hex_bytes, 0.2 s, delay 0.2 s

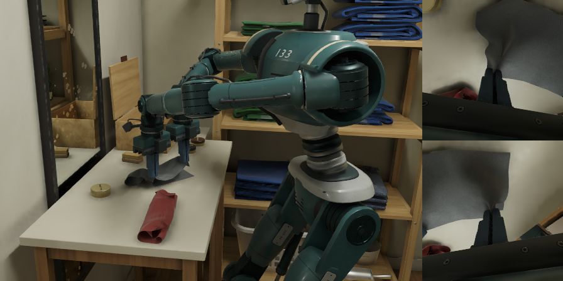R -76 478 1329, 5 100 1, 65 -4 76, 3. L -164 488 1221, 0 100 1, 62 -1 79, 3. Base. Camera 542, 1 30 95, 100 -2 0

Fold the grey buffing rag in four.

7BE7F287081382A800F987A67EF895800800800FFF800800800
